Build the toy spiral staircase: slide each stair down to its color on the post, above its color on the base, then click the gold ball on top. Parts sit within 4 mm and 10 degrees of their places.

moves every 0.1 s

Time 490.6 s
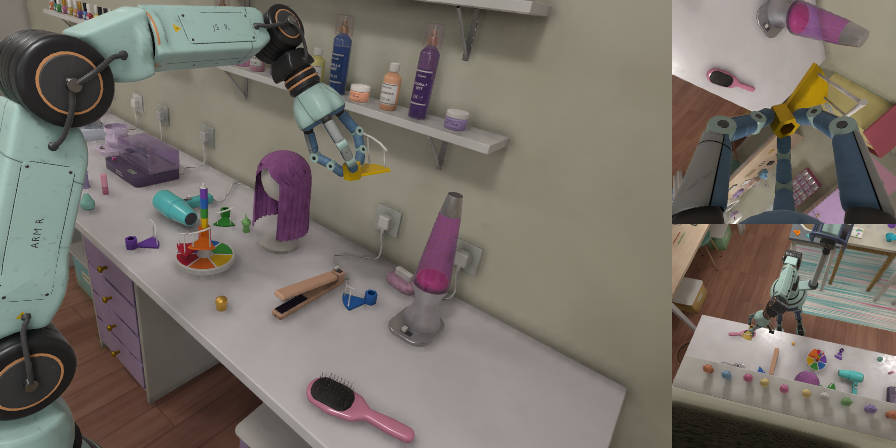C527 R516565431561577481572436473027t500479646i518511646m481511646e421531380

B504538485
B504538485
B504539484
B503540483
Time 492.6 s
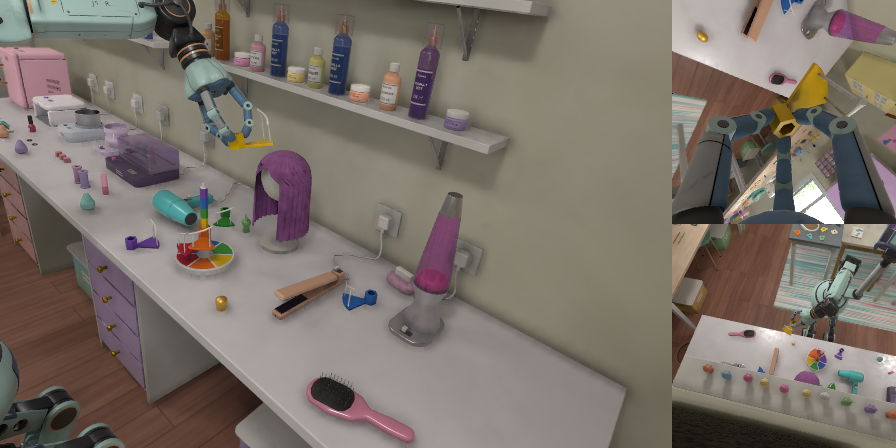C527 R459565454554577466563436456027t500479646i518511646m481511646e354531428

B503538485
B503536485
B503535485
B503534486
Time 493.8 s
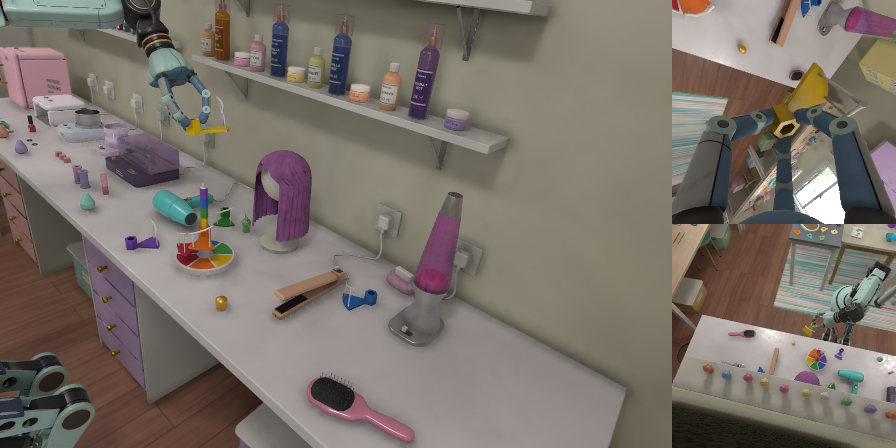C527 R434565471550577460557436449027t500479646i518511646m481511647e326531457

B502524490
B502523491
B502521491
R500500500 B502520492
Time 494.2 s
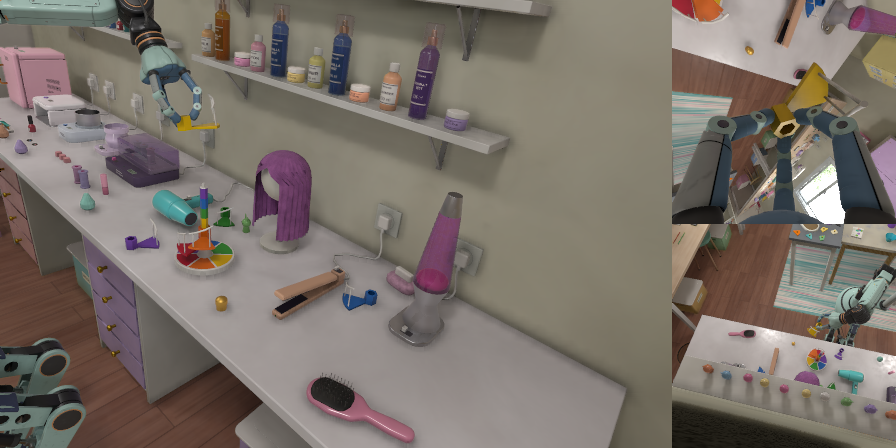C527 R428565475549577458556436447027t500479646i518511646m481511647e320531464

B501518493
B501517493
B501515494
B501513495
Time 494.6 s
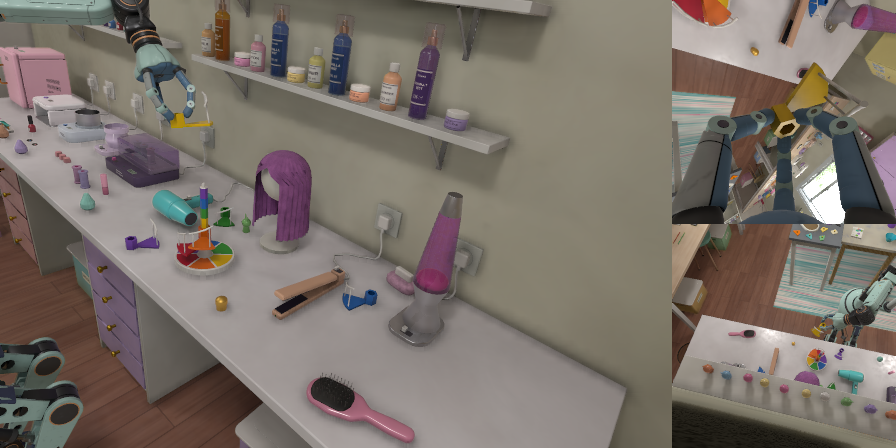C527 R424565478548577457555436446027t500479646i518511646m481511647e316531469

B501512495
B501510495
B501508497
B501507498
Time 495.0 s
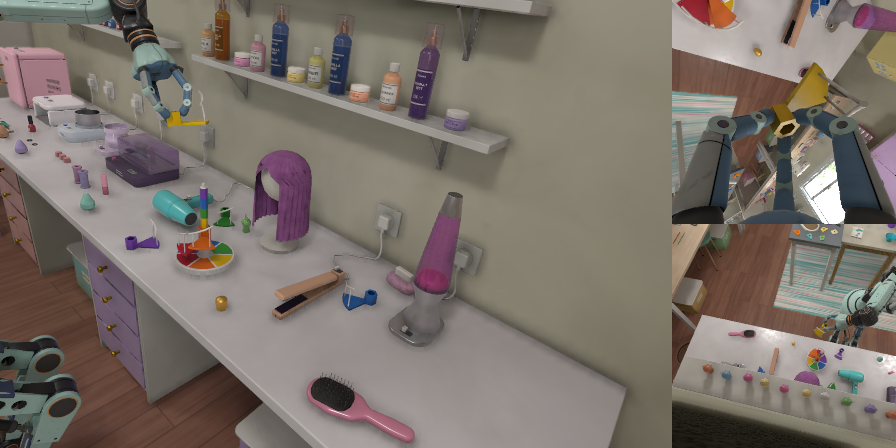C527 R421565480547577457554436445027t500479646i518511646m481511647e314531473

B501505498
B500503498
hold
hold
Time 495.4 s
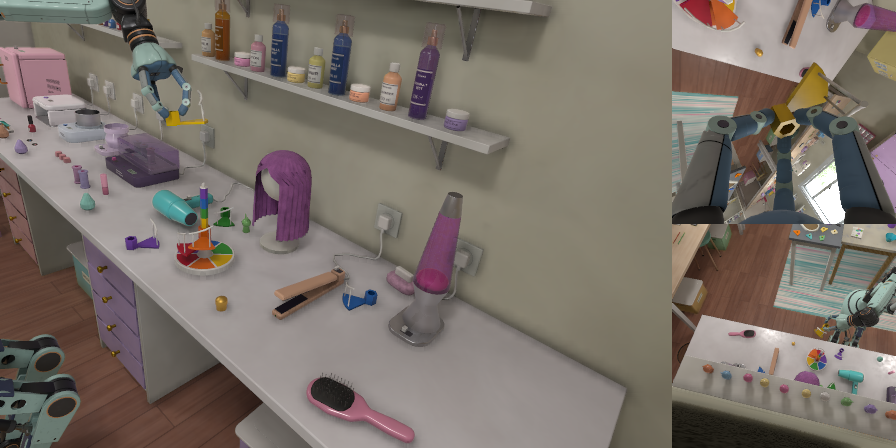C527 R421565481547577456554436445027t500479646i518511646m481511647e313531474

Ri490496496m511496496
hold
hold
R502505503500503500500
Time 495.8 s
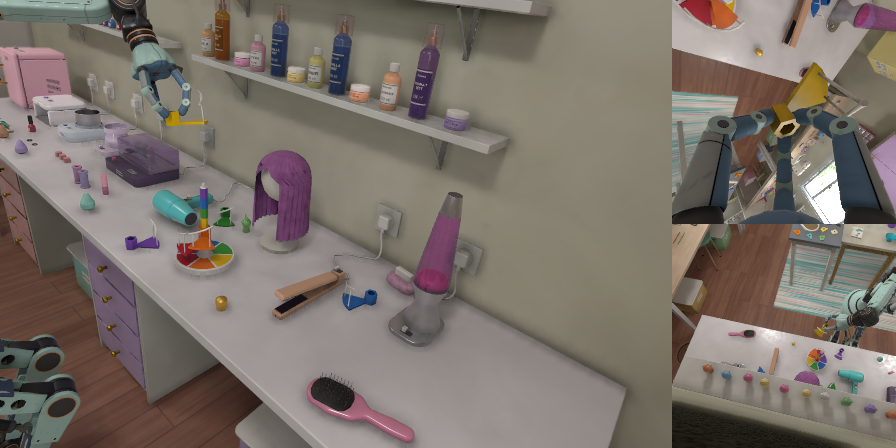C527 R421566481547577456553436445027t500479646i518511646m481511647e313531474

R504512507500506500500
R507521512501510501500
R508527515501514501500
R510531519502516501500
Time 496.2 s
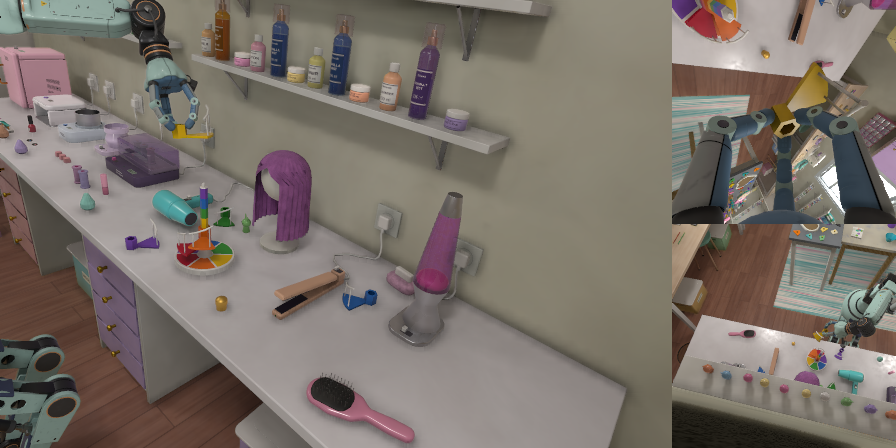C527 R423575486538578450544437435027t500479646i518511646m481511647e321535478

R511534520502516501500
R511534519503516502500
R511534519504516502500
R510532518506516502500
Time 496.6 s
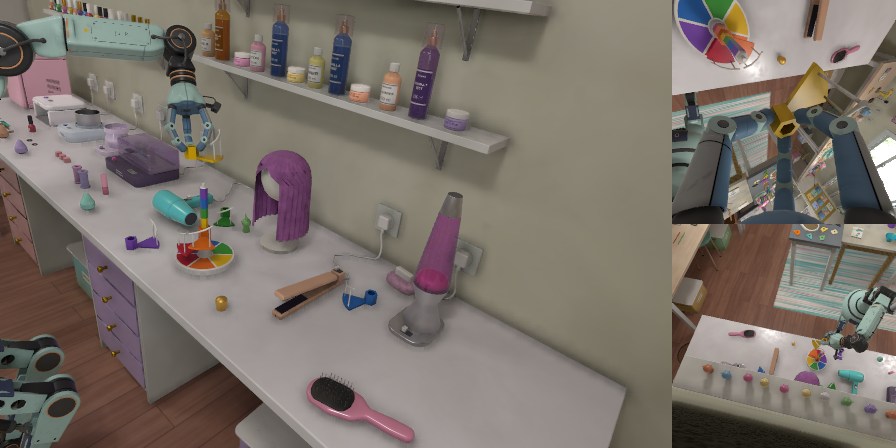C527 R428590495523582447528442423027t500479646i518511646m481511647e335544486

R509531517507515503500
R509528515507513503500
R508525514507511502500
R506520511507508501500
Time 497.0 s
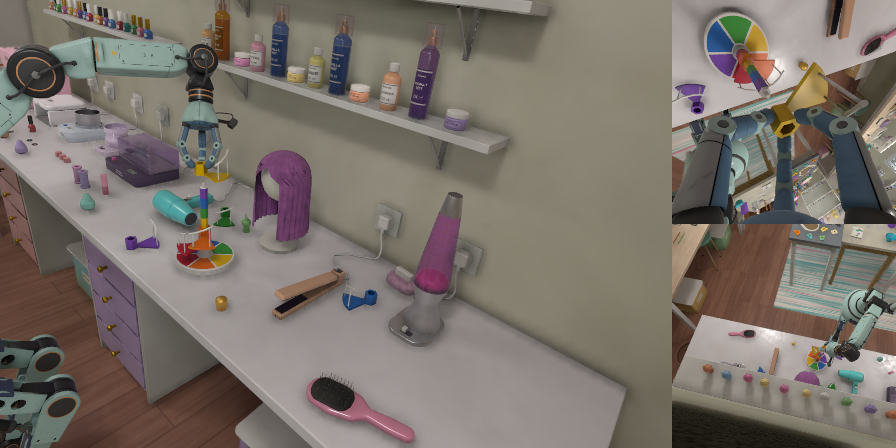C527 R431602501510588453514452414027t500479646i518511646m481511647e347555491

R505514508506505501500
R503507504
hold
R499500500
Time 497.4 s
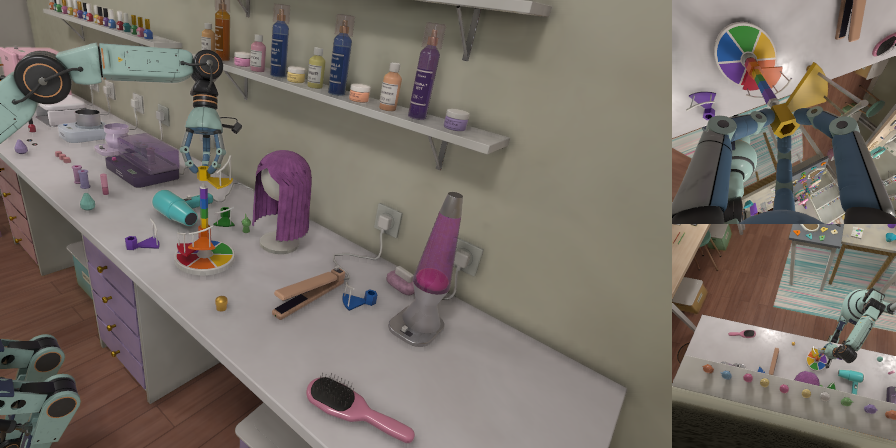C527 R432605503508589456512455411027t500479646i518511646m481511647e349558492

hold
hold
hold
R500502500t500506498m511495495
R501504499499501500500
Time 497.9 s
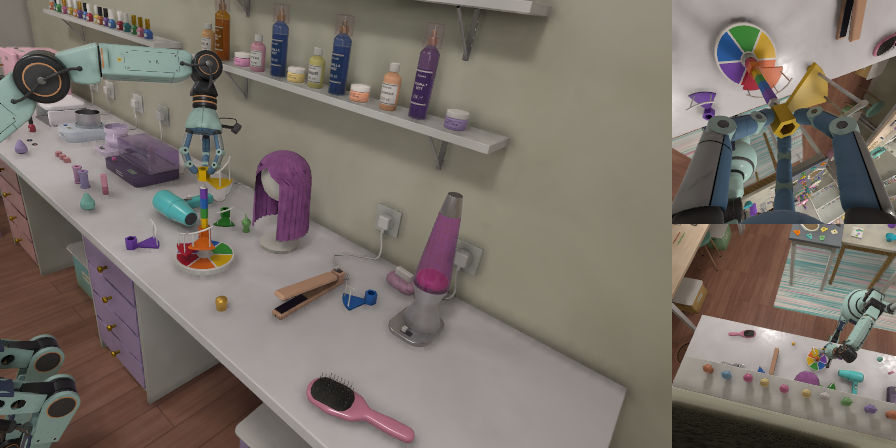C527 R432606503508589456512455411027t500479646i518511646m481511646e349557492

R501505499
R501505500499500501500
R500505500499500501500
R500505500
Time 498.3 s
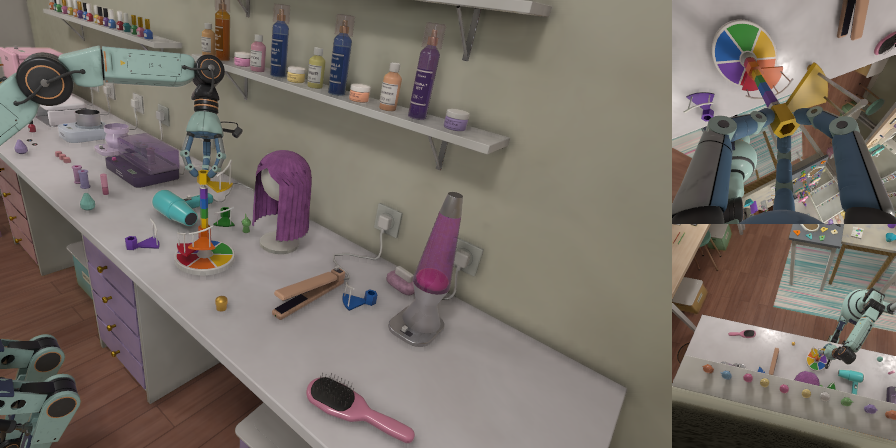C527 R432608503507589455512454412027t500479646i518511646m481511646e350559492

R500505500
R500505500
R500505500
R500505500
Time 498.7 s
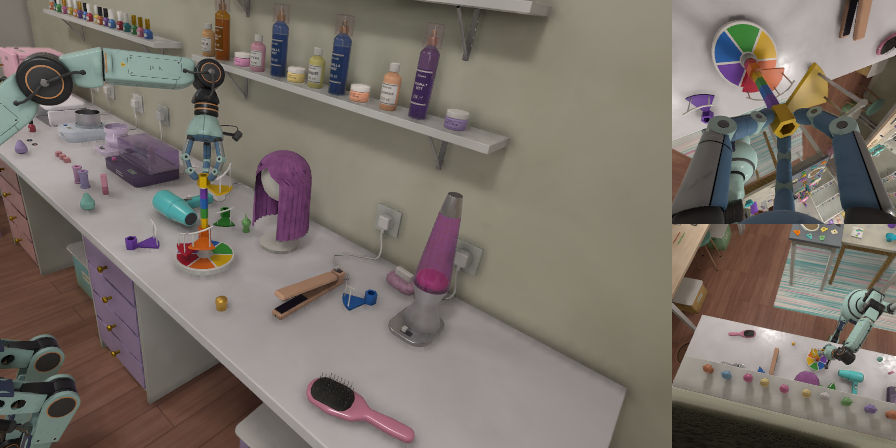C527 R432610503507589455512454412027t500479646i518511646m481511646e350559492

R500505500
R500505500
R500505500
R500504500
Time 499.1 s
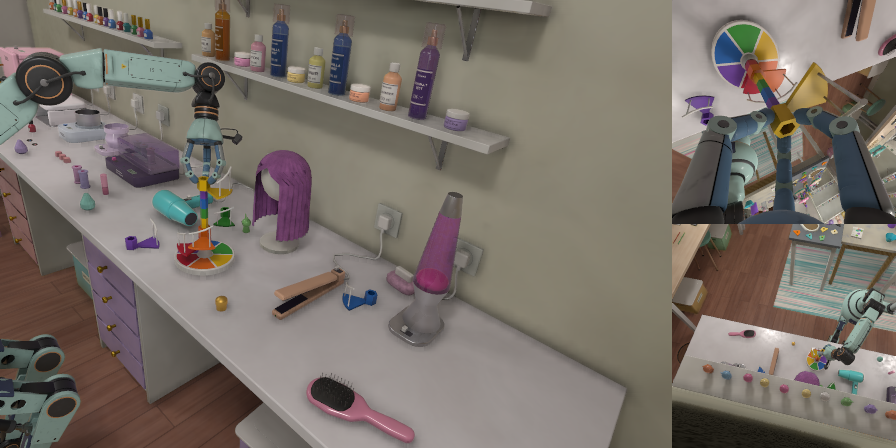C527 R432612503507589455512454412027t500479646i518511646m481511646e350559492

hold
R500501499
hold
hold
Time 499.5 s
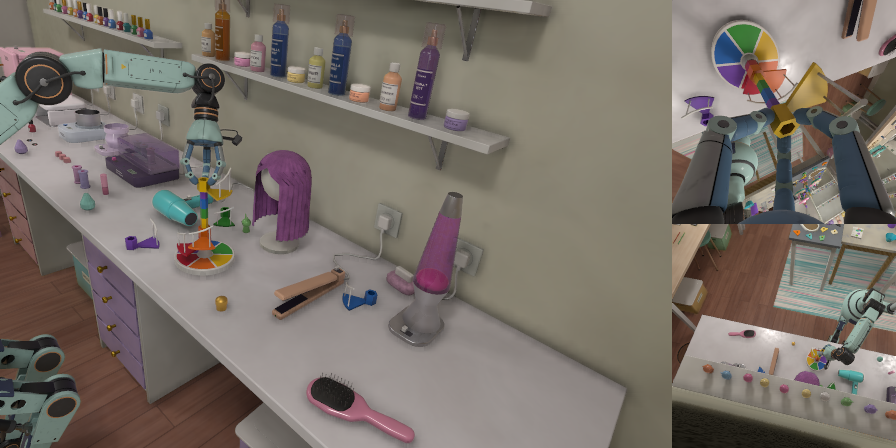C527 R432613503507589455512454412027t500479646i518511646m481511646e350558492

R500507500t500505498i490497496m510496496
R500515500m509497496
R500520500499500499500i491498497
R500523500t500504498m508497497
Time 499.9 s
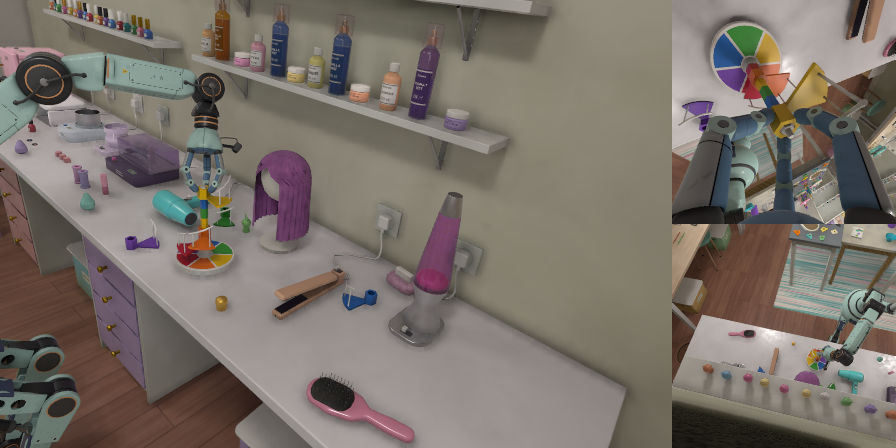C527 R432619503508588454512453412027t500479646i518511646m481511646e350558492

R500525500499500499500
R500527500498500499500
R500527500497500500500i492497497
R500526500497499500500t500504499
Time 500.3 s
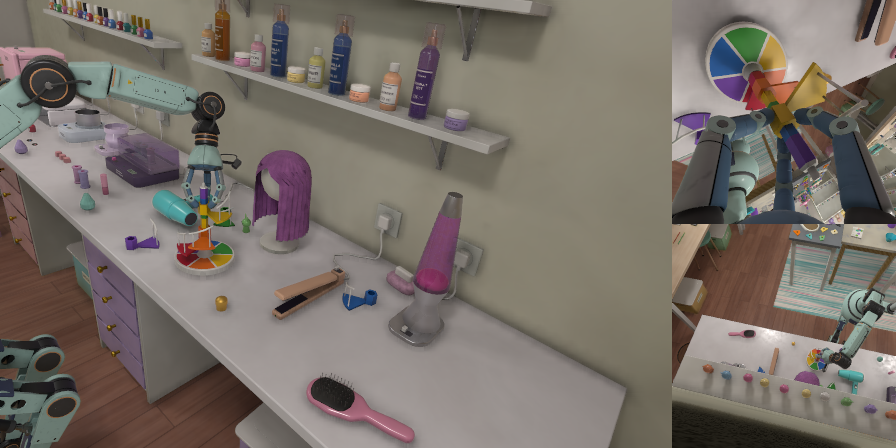C527 R432631503508587451511450414027t500479646i518511647m481511646e351560494

R500525500
R500522500
R500516500
R500510499
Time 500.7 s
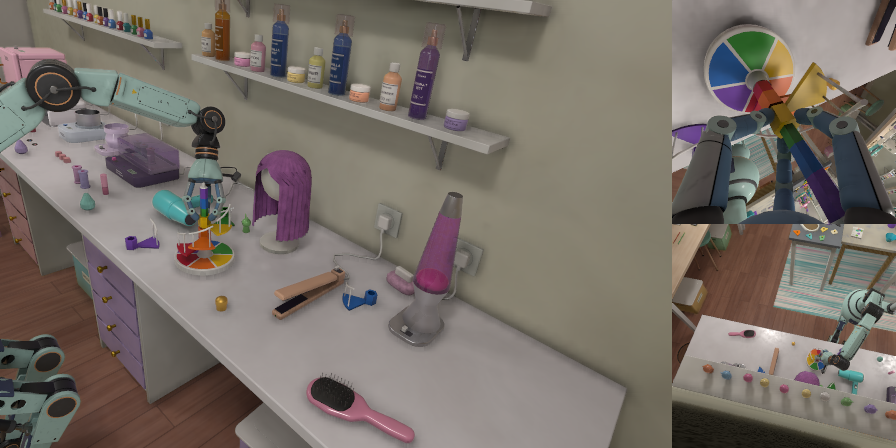C527 R432639503509586450512450414027t500479646i518511647m481511646e352562495

R500505499
hold
hold
hold
Rt500502499i496499498m504499498
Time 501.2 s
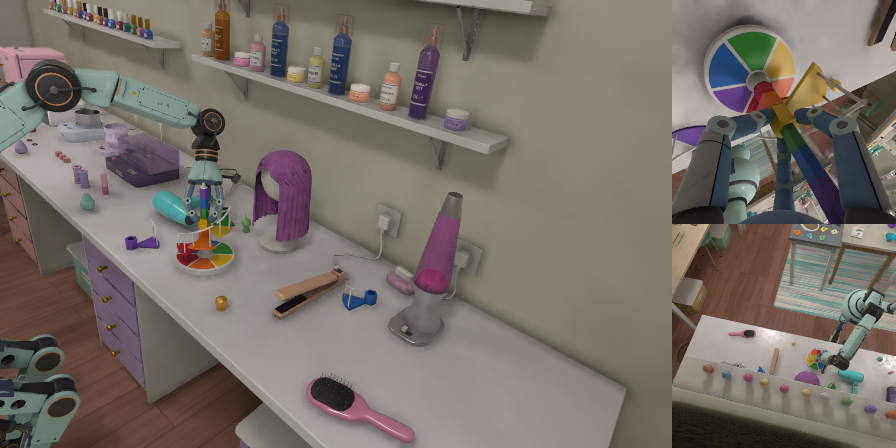C527 R432640503509586451512450414027t500479646i518511647m481511646e352563495

Rt500501500i499500500m501500500
Rt500498500i502501500m498501500
Rt500496500i503502500m496502500
Rt500491500i507504500m493504500
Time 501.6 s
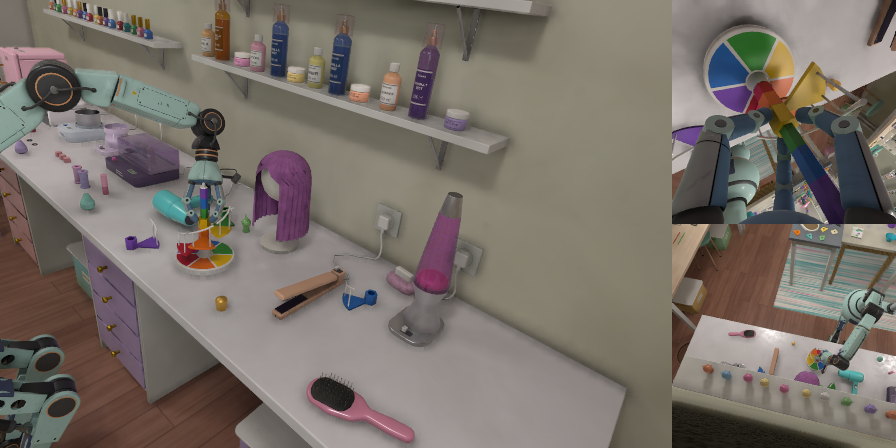C527 R432640503509586450512450414033t500476646i521512647m478513646e352563495

Rt500491500
Rt500495500m496502500
hold
hold
hold
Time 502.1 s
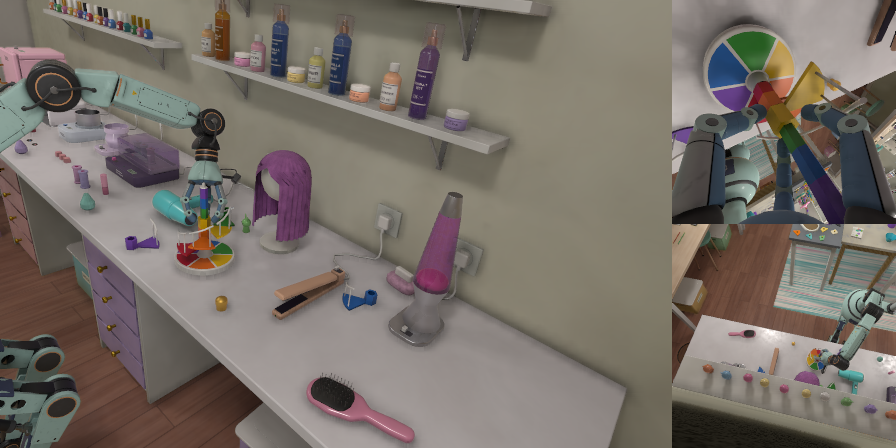C527 R432640503509586450512450414046t500469647i526516647m473515647e352563495

R500495503
R499487508499501500500
R498482516497498499500
R498481524494494499500
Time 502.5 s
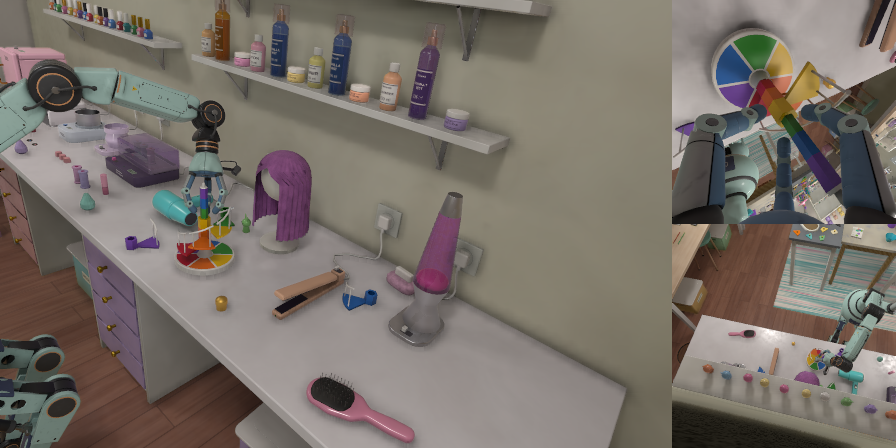C527 R431634508511585448513447416046t500469647i526516647m473515647e351563497

R497486530493489499500
R498496533494485499500
R499503534496483499500
R500506536498482500500
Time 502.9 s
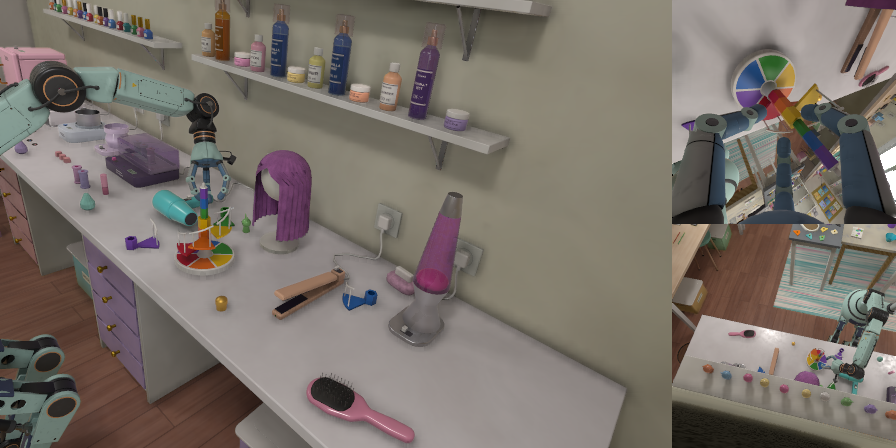C527 R431632522524580445530440426046t500469647i526516647m473515647e349565504

R500507538499481500500
R500507539500481500500
R499508539500481500500
R500508538500482500500
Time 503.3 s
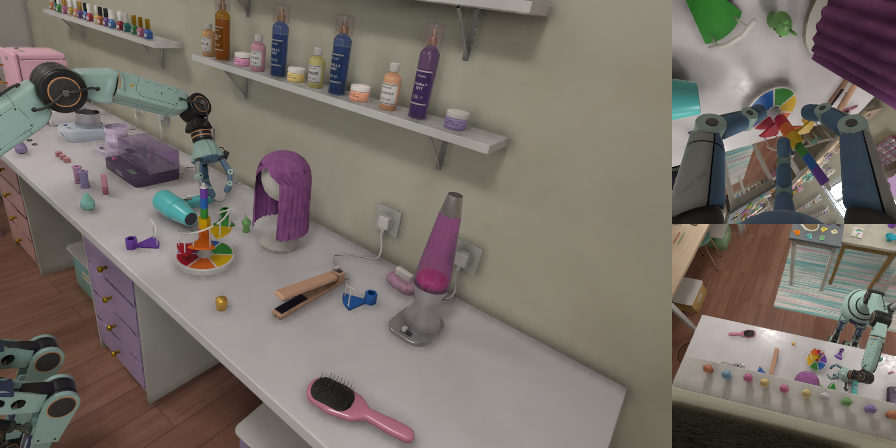C527 R431636539538580453550440438046t500469647i526516647m473515647e345567510

R500509537501482500500
R500511535502481501500
R500513533502481502500
R500514531503482503500
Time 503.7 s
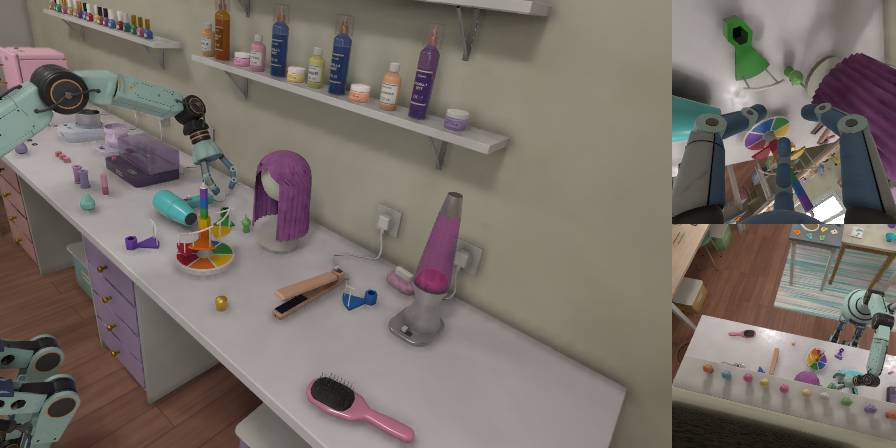C527 R431641555547582467567442453046t500469647i526516647m473515647e343569514

R501516530503483504500
R501517526503484505500
R501517522503487505500
R500514517503492505500
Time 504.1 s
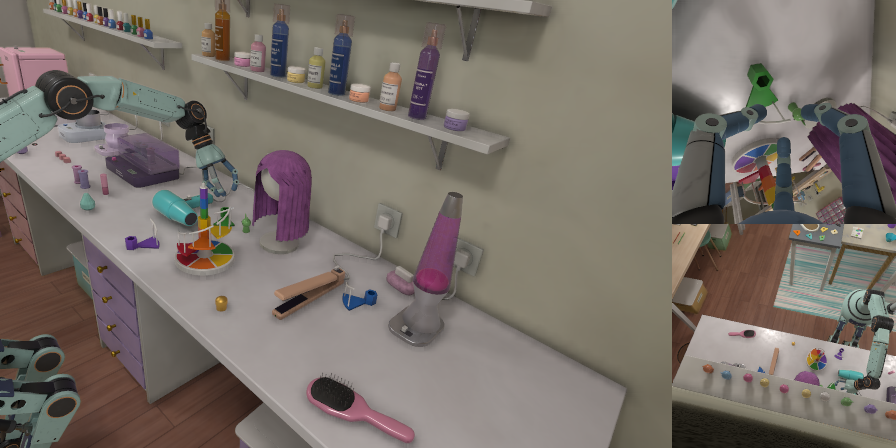C527 R431648566547586480579449467046t500469647i526516647m473515647e344573516

R500510511502496503500
R501505505501498501500
hold
hold
hold
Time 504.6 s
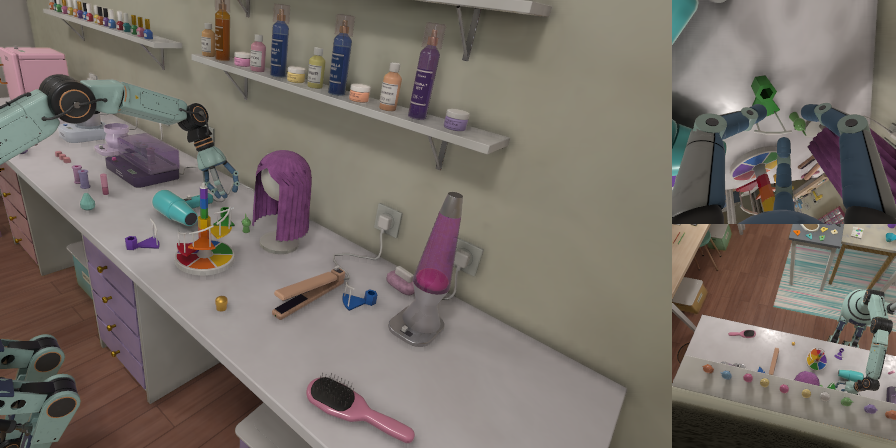C527 R431650568546587482581451468046t500469647i526516647m473515647e345575517

R498509501t500502500i497498499m503499500
R497519503t500505498i492495497m507496498
R498527504500500501500t500502499i497498499m502499499
R498530503t500504499i494496498m505497498
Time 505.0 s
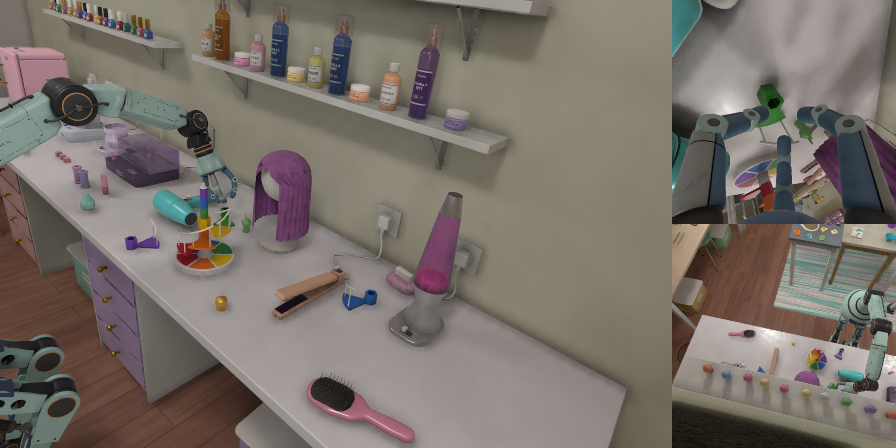C527 R430657569545587482581452468036t500472645i521513645m478513645e346578519

R499526501t500499501i503502501m498501501
R499520501t500503501i498499501m503498501
R500512500t500509501i493496501m507496501
R500505500t500511501m509495501
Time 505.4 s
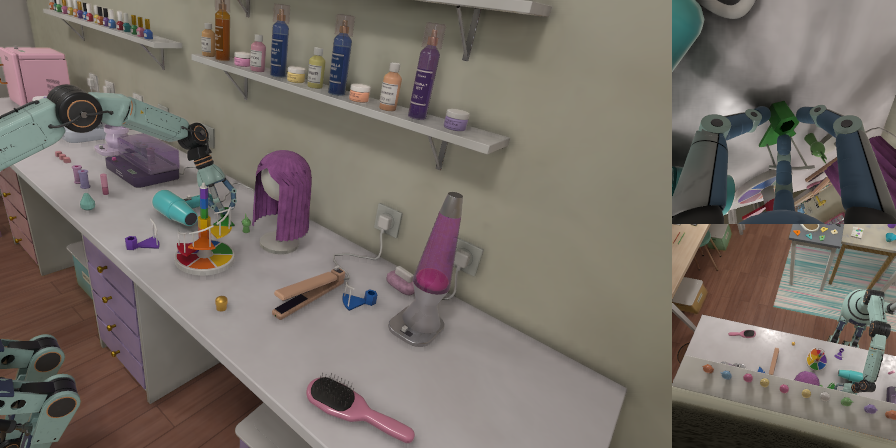C527 R430666570545588482582452468032t500476646i520512646m480512646e347582520

R500501500t500512500i490494500m510494500
R500502500t500501499i497498498m503498498
Rt500503496i492494494m508494494
Rt500505495i489492492m510492492
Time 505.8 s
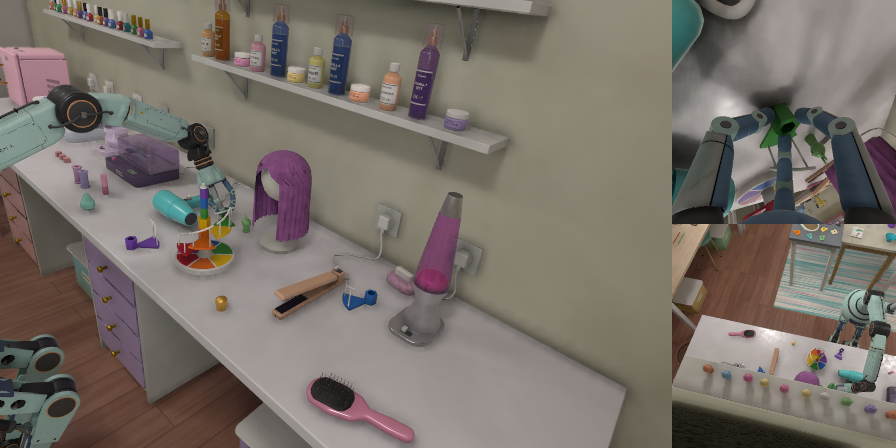C527 R430666570545588482582452468028t500479647i519512647m481512647e347582520

Ri490493494m510493494
Ri491495496m509495496
hold
hold
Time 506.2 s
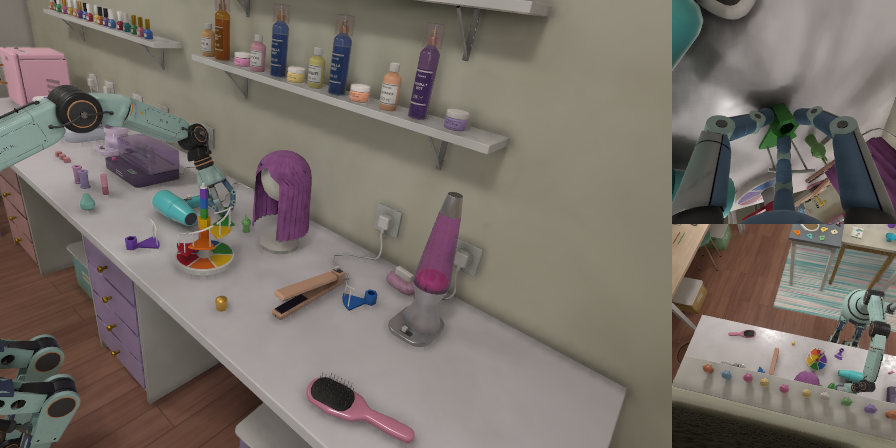C527 R430666570545588482582452468027t500478646i518511646m482511646e347582520

R500491500500500498500
R499480500499499497500
R494469499498495494500
R488464499497490491500
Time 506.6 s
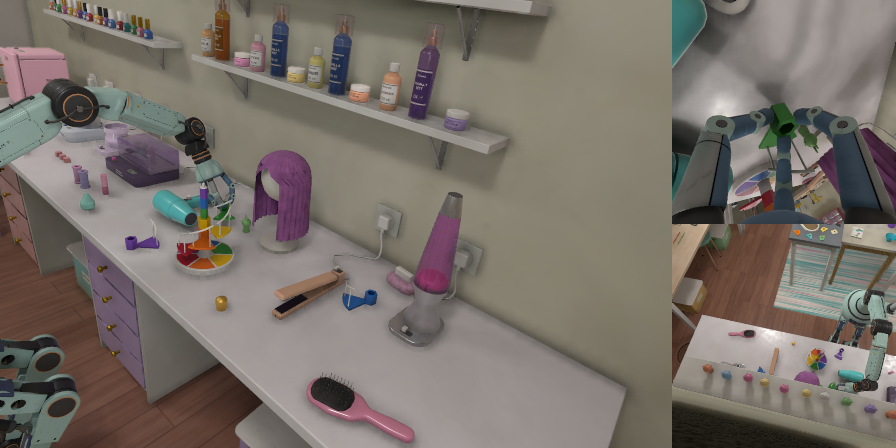C527 R429659569550585483580447471027t500478646i518511646m481510646e344576519

R484460498497487491500
R482459498498485492500
R480457497498483494500
R479457497499483495500
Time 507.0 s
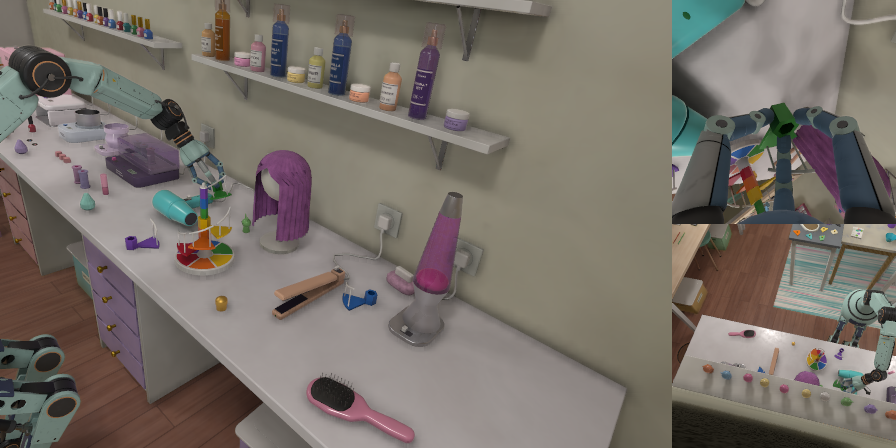C527 R422641569562578493577437491027t500478646i518511646m481510646e334557510

R479456497500482496500
R479456497500482498500
R479456497500482499500
R479456498500482499500
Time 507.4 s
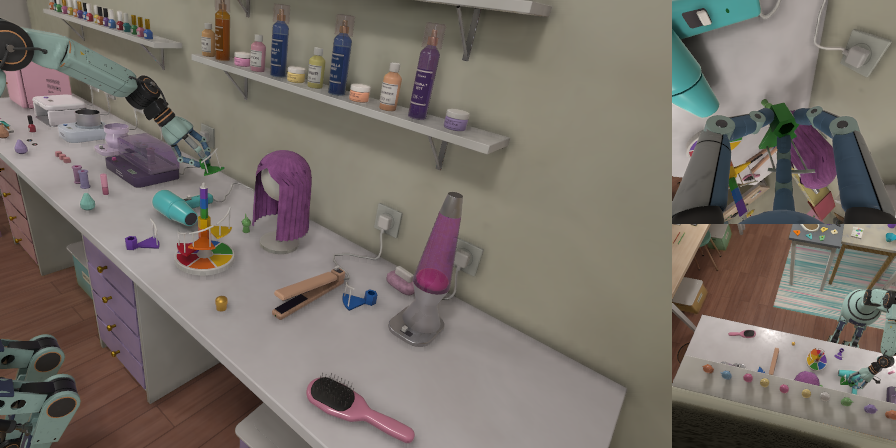C527 R412622568565575511574434512027t500478646i518511646m481510646e323542497

R479455498500482499500
R479455498501482500500
R479456498501482500500
R479456497500482500500
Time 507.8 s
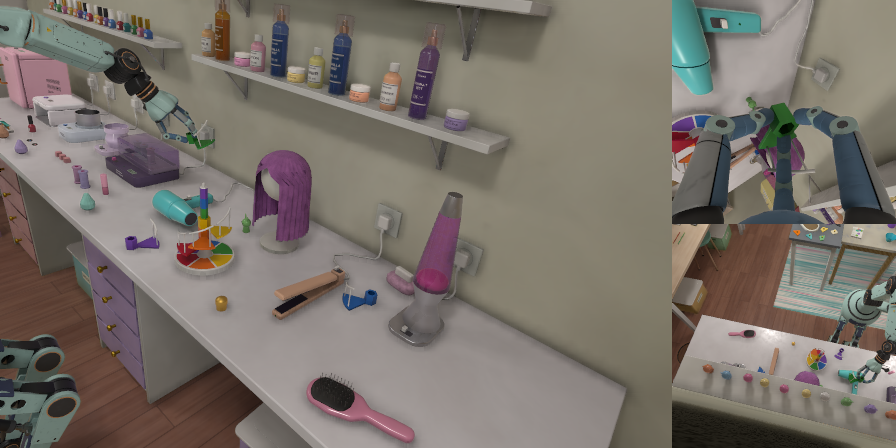C527 R403602567561574529567433531027t500478646i518511646m481510646e313534483

R480456498500481501500
R480457498500481501500
R480458498500481501500
R481459498499481501500
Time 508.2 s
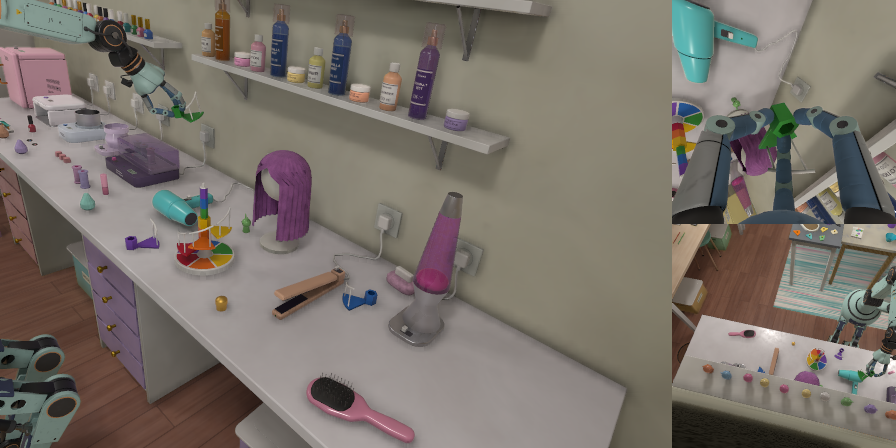C527 R394583566550574544557433548027t500478646i518511646m481510646e306530473

R482460499499482501500
R483463500499484501500
R486472500498489501500t500506498m510496496
R490479500498493501500
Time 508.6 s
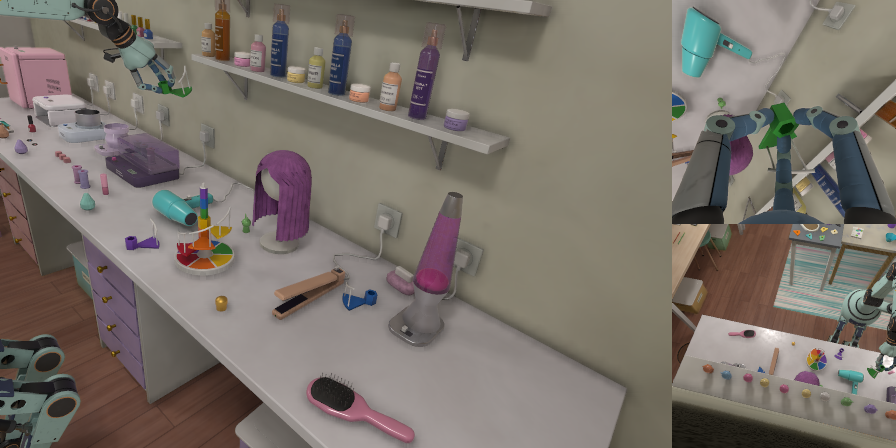C527 R386568566539576552545435561027t500478646i518511646m481510646e303529470

R495489500
hold
hold
hold
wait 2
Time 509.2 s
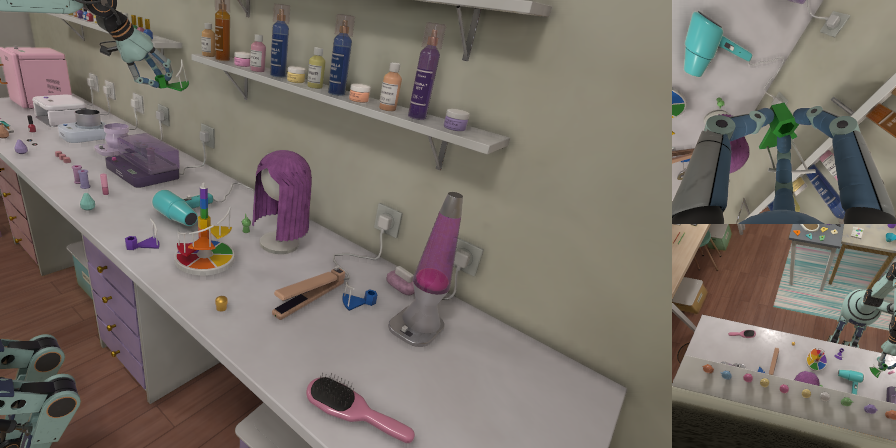C527 R385565566537577552544436563027t500478646i518510646m482511646e303529470

B500497501
B500494502
B500492503
B500489504
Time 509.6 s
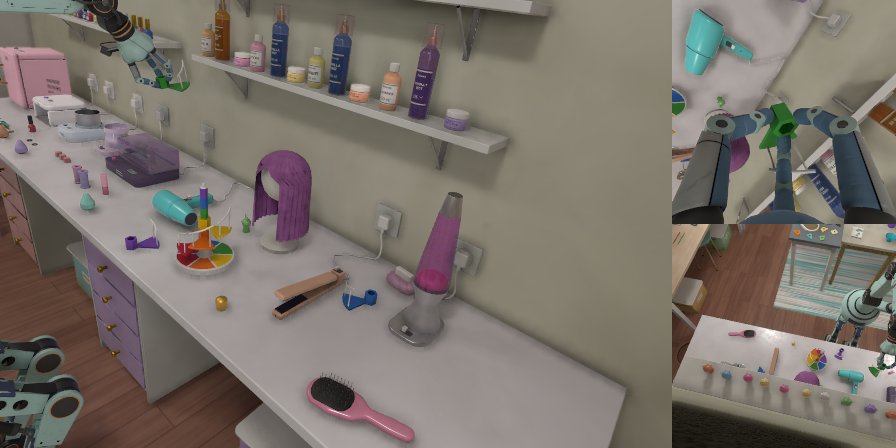C527 R386565565536577553544436563027t500478646i518510646m482511646e304529469

B500486505
B500484505
B501481506
R500500500 B501479507
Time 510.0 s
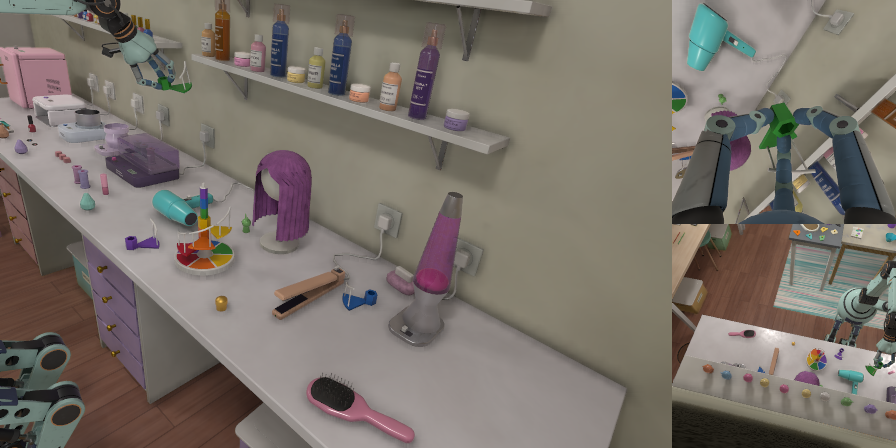C527 R389565561536577553543436564027t500478646i518510646m482511646e309529464

B500476508
B500474509
B501472510
B501471511
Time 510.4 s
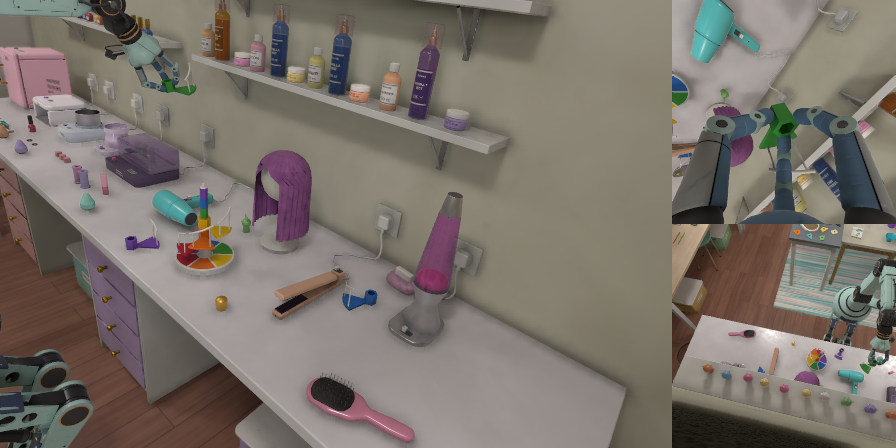C527 R394565554534577554541436565027t500478646i518510646m482511646e316529456

B501469511
B500466511
B500465512
B501464513
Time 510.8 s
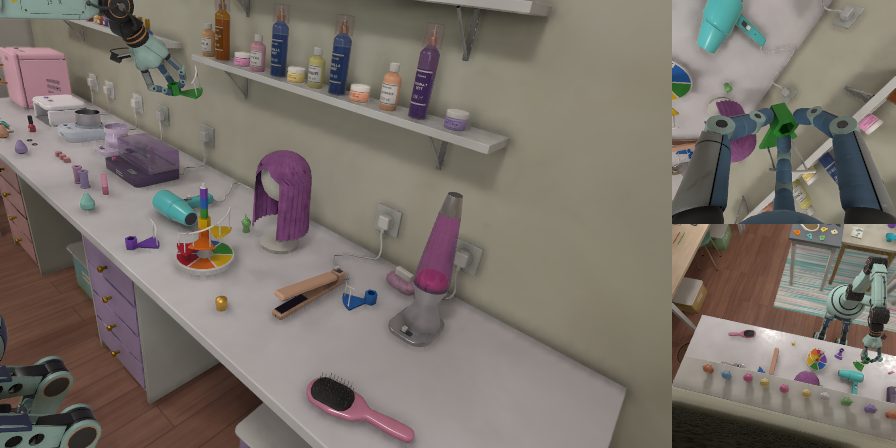C527 R401565547532577555539436566027t500478646i518510646m482511646e326529446

B501463513
B501462513
B501461513
B501460514
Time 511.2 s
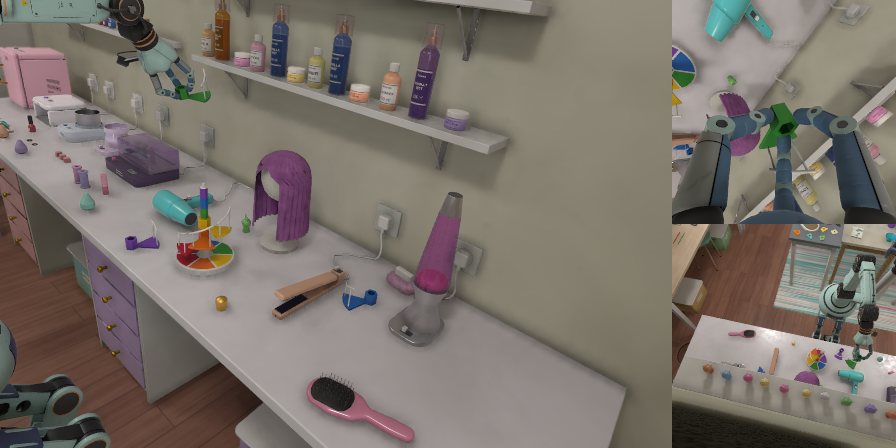C527 R409565539530577557536436568027t500478646i518510646m482511646e338529435

B501460514
B501460514
B501460513
B501461513
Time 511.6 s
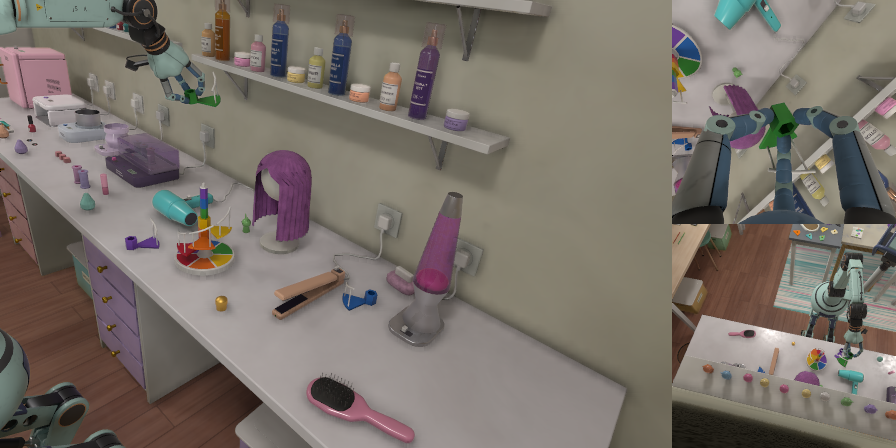C527 R417565531528577558533436569027t500478646i518510646m482511646e351529424

Ri491497496 B501461514
B501461514
B501462513
B501463512
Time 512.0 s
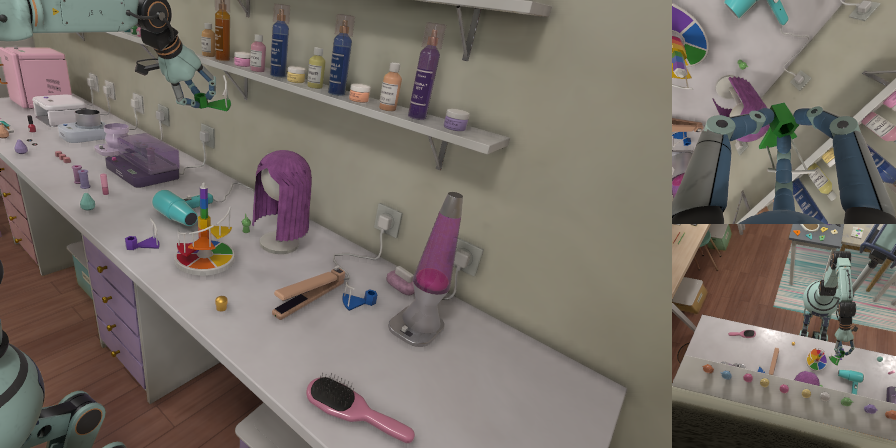C527 R426565523525577559530436571027t500478646i518511646m482511646e364529414

B501465512
B500466512
R499500500500499500500 B500467512
B501469511
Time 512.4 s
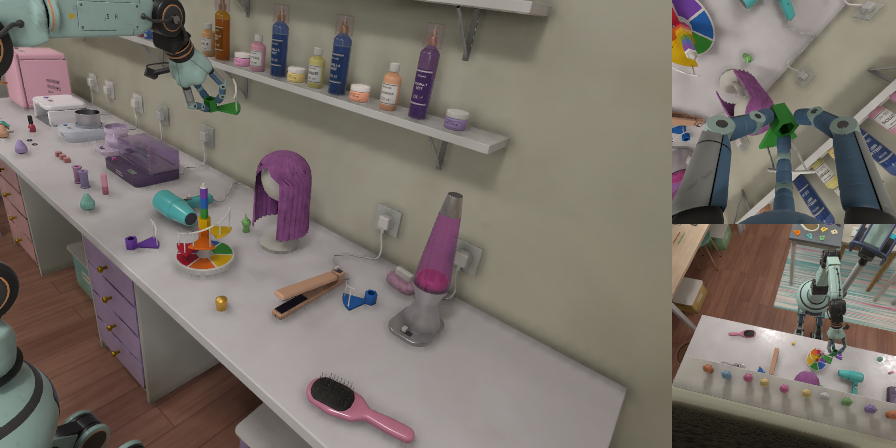C527 R433565517522577560527436572027t500478646i518511646m482511646e375529405

B501471510
B501473509
B500476508
R500500500 B500478508
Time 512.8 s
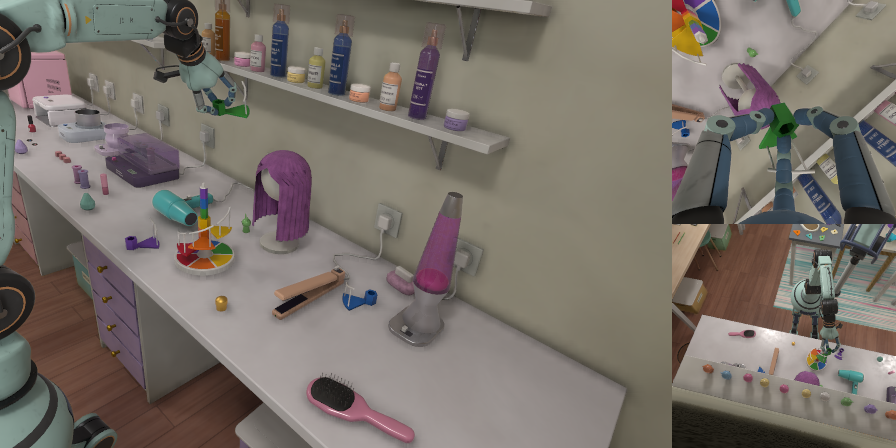C527 R439565512521577561525436573027t500478646i518511646m482511646e385529399

B500480507
B501482506
B500485505
B500488504
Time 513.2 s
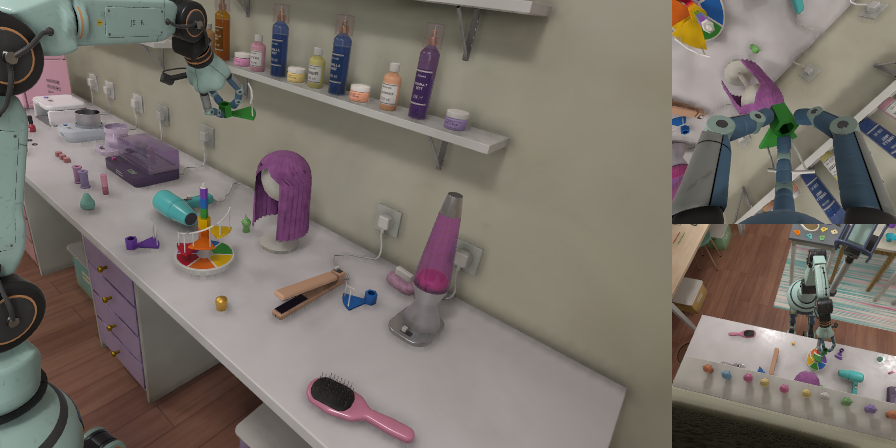C527 R444566509520577561524436573027t500478646i518511646m482511646e392529395

B500491503
B500493502
hold
B500499501
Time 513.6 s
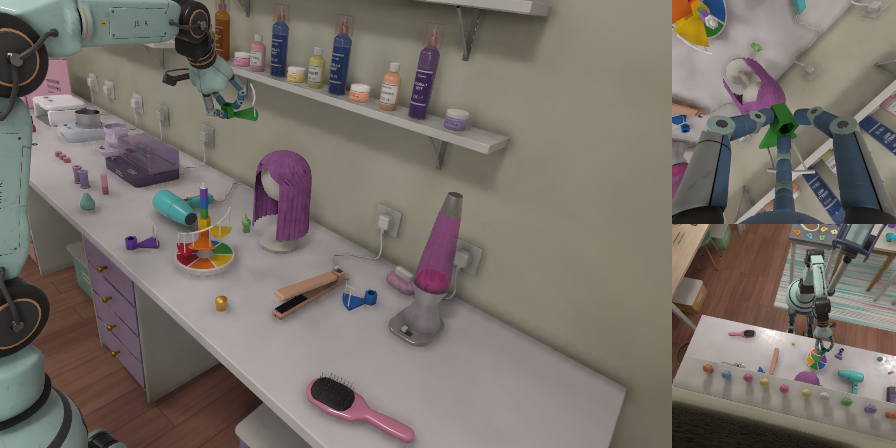C527 R445565508519577561524436573027t500478646i518511646m482511646e394529393

hold
hold
hold
R498507499499497500500
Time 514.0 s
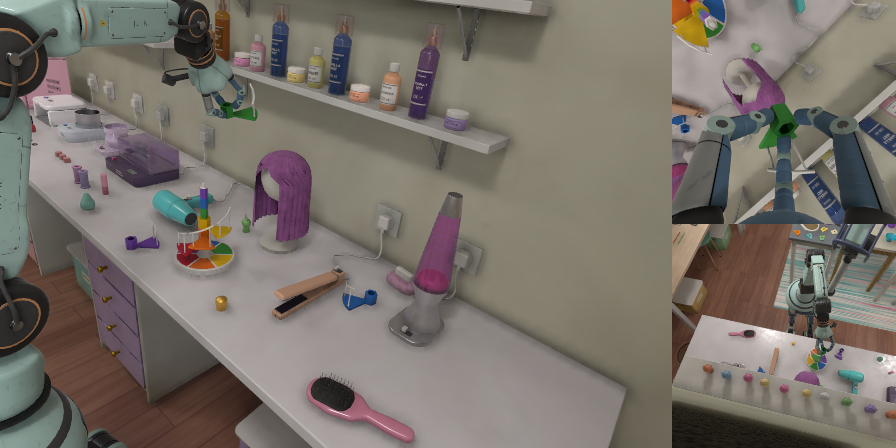C527 R444566508519577561523436573027t500478646i518511646m482511646e394529393

R495515498498494501500
R493524496497491501500
R491532495496489501500
R488538494495487501500i492495497m510497496
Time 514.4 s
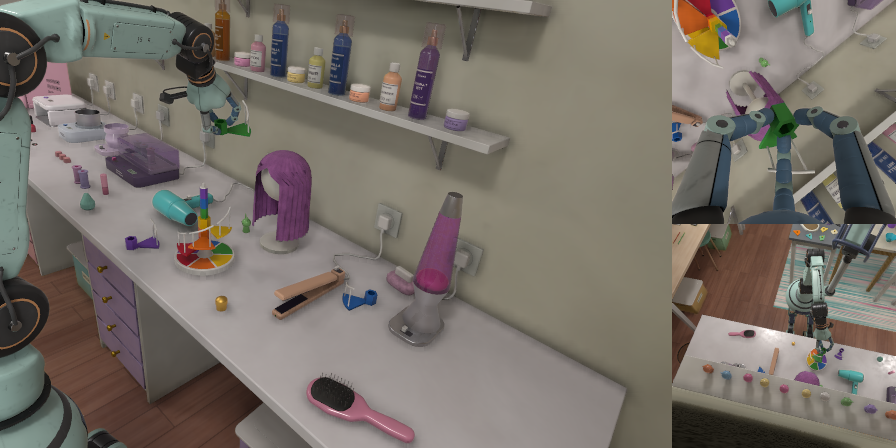C527 R441578506509580559513440579027t500478646i518511646m482511646e394529393

R487541494494486501500
R488541494492486501500
R489539495490487500500
R489536496490489500500
